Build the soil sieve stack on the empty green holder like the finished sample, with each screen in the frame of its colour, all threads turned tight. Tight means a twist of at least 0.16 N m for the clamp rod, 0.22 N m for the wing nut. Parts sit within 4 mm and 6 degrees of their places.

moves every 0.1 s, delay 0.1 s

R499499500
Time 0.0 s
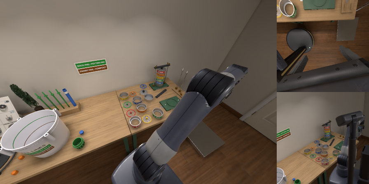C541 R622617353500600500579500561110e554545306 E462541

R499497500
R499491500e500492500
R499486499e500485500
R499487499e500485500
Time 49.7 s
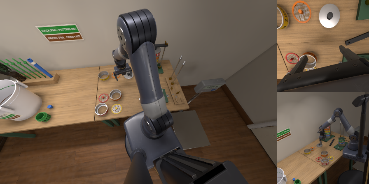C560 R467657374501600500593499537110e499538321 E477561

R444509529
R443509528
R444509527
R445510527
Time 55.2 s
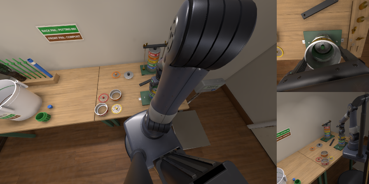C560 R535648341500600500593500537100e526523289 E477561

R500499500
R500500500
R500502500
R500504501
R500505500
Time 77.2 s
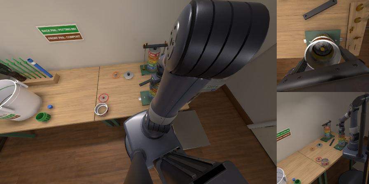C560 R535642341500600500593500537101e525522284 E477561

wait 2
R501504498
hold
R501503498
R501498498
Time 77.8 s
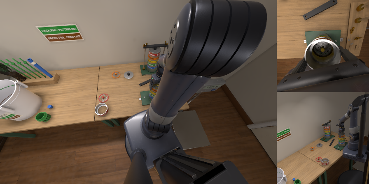C560 R535642342499600500593500537101e525522285 E477561

R501492498
R500487500
R500488500
R500493500
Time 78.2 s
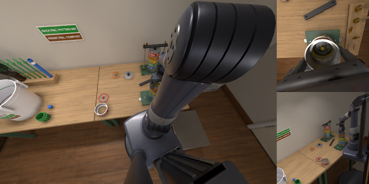C560 R535639341500600500593500537101e525522282 E477561

hold
hold
hold
R499502502
R499505504
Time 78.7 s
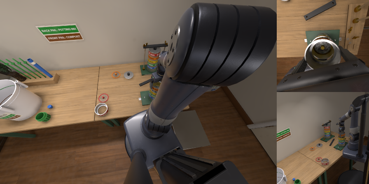C560 R535638341500600500593500537101e524522280 E477561

R499506503
R500506501
R500507500
R500508500
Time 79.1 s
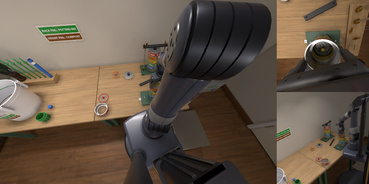C560 R534640343500600500593500537101e525522283 E477561

R500508500
R501506499
R501504499
hold
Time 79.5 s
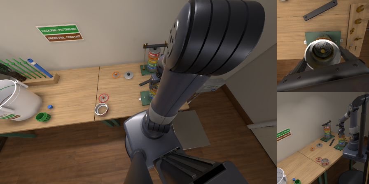C560 R534643343500600501593500537101e525522286 E477561

hold
hold
R500500500500500500500
hold
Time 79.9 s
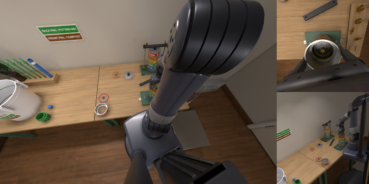C560 R534643343500600501593500537101e525523286 E477561

hold
hold
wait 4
R500500500500500500510
hold
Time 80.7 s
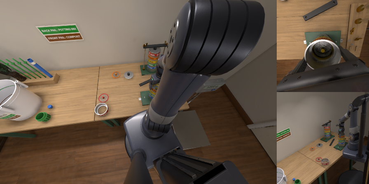C560 R534643343500600501593500537101e525522286 E477561

hold
hold
R500497500
R501487500499500500500
R500477501
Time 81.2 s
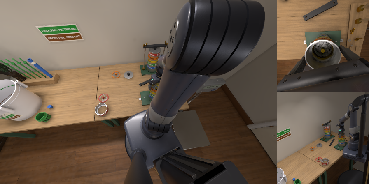C560 R534643342500600501593500537110e525522285 E477561

R497471503
R492471508
R481482517
R471497525499500500460
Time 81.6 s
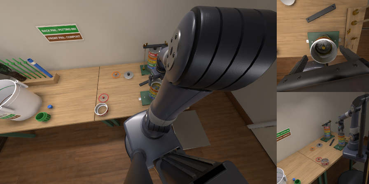C560 R533631344500600501593500537110e524522277 E477561

R461509533499500500460
R455517536500500500460
R453521537500500500460
R453522537500500501460
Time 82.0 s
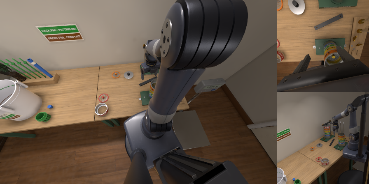C560 R517634358501600500593500537087e522523292 E477561

R452524536501500501460
R452525535501500501465
R453524535
R452524535
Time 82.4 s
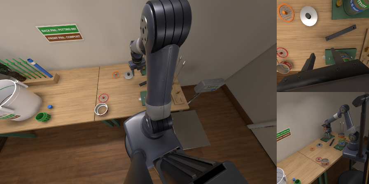C560 R496644373501600499593500537051e513530312 E477561

R451525534
R451526533
R452525532
R451525532
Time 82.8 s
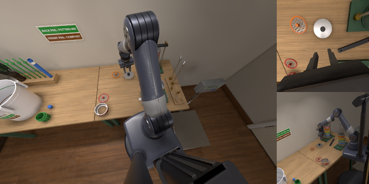C561 R474655388501600499593500537034e501543329 E477561

R452525530
R454526528
R461525524
R470523518
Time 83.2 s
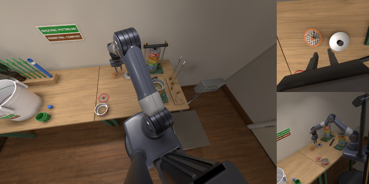C561 R453666402501600499593500537034e488561341 E477561

R480519512
R490514506
R497507502
R500502500500500500500
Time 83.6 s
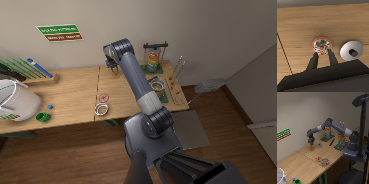C561 R443675408500600500593500537034e482573346 E477561

hold
hold
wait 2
R502498499
hold
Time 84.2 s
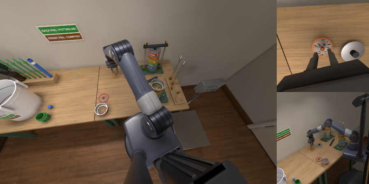C561 R443675408501600499593500537034e481574346 E477561

hold
R501501499
R500511499
R499522498
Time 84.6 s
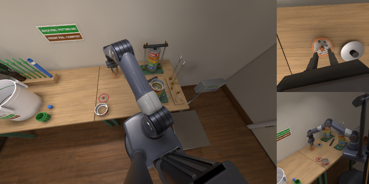C561 R443675408500600500593500537034e482573346 E477561

R500526498
R500521499500500501474
R501511500
R501503500
